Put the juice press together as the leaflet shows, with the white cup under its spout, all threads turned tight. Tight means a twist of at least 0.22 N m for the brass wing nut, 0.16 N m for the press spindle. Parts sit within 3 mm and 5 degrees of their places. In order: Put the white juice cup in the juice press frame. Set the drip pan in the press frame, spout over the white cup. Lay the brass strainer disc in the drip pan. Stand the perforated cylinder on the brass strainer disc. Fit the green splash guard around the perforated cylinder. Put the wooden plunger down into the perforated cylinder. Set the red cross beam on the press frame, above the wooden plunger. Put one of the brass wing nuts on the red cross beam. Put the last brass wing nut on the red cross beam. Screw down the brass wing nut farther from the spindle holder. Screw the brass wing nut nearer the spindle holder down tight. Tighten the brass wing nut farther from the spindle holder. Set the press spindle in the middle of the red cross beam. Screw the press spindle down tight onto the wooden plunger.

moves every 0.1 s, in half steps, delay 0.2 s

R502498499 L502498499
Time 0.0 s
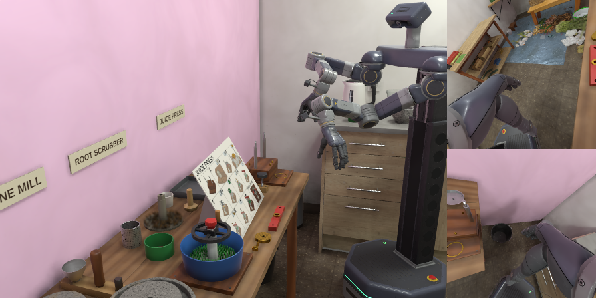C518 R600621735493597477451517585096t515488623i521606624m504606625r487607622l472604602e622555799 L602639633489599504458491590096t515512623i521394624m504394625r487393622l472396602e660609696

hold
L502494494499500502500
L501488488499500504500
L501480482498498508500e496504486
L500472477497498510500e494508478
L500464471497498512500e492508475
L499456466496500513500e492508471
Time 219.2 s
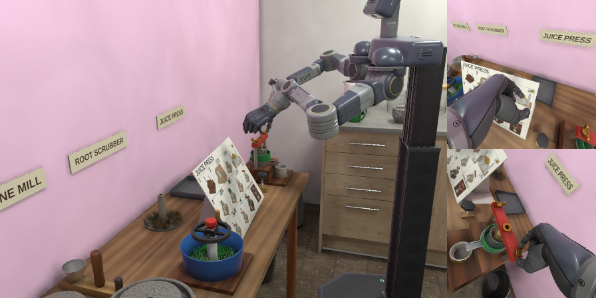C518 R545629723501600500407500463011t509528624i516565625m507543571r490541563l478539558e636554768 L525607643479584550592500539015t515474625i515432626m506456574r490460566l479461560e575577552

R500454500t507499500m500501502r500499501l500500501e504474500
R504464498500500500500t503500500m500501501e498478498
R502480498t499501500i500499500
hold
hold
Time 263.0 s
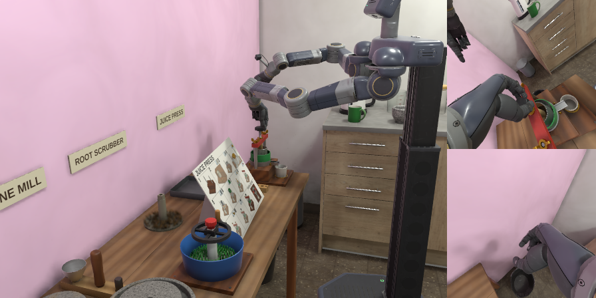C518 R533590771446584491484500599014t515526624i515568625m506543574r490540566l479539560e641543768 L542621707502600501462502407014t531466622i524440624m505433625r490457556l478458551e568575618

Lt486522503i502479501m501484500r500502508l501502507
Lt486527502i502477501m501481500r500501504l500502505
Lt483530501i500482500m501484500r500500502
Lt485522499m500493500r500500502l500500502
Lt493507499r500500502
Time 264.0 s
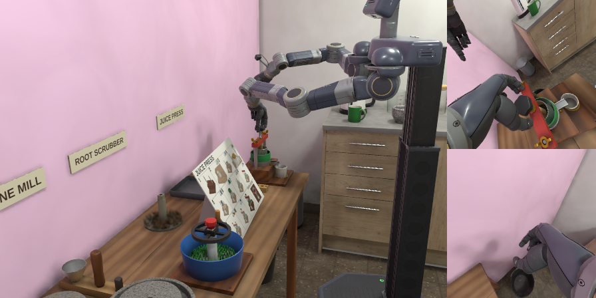C518 R533590771446584491484500599014t515526624i515568625m506543574r490540566l479539560e641543768 L540618706501600500462500407064t514494624i524415625m506414625r490459565l479461559e568573618

L528432464
L532438462e485484453
L530450466e488484463
L523464475
L513480485
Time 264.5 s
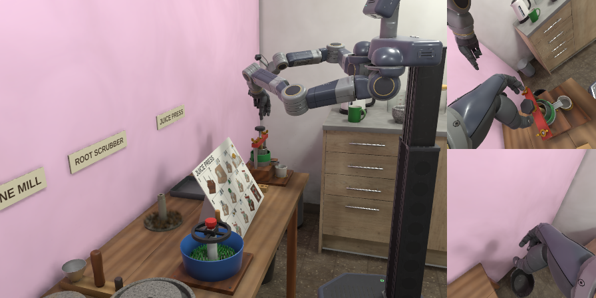C518 R533590771446584491484500599014t515526624i515568625m506543574r490540566l479539560e641543768 L545602698500600500463500407062t515492625i524415625m506415625r490460566l479461559e564569607

hold
L502498498
hold
hold
hold
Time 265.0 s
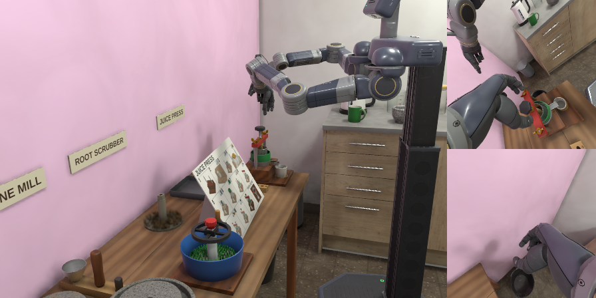C518 R533590771446584491484500599014t515526624i515568625m506543574r490540566l479539560e641543768 L547598696501600500463500407062t515492625i524415625m506415625r490460566l479461559e563569605

hold
hold
hold
hold
hold
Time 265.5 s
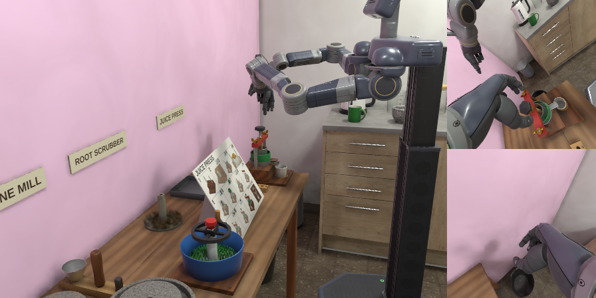C518 R533590771446584491484500599014t515526624i515568625m506543574r490540566l479539560e641543768 L547598696501600500463500407062t515492625i524415625m506415625r490460566l479461559e563569605

hold
hold
hold
hold
hold
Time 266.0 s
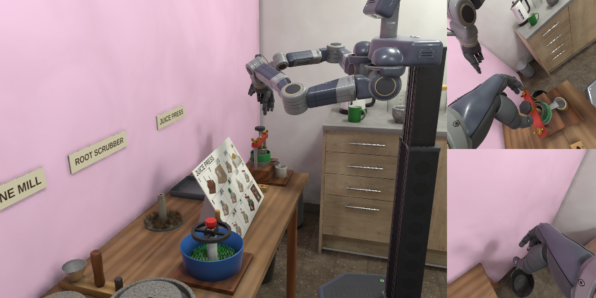C518 R533590771446584491484500599014t515526624i515568625m506543574r490540566l479539560e641543768 L547598696501600500462500407062t515492625i524415625m506415625r490460566l479461559e563569605

done
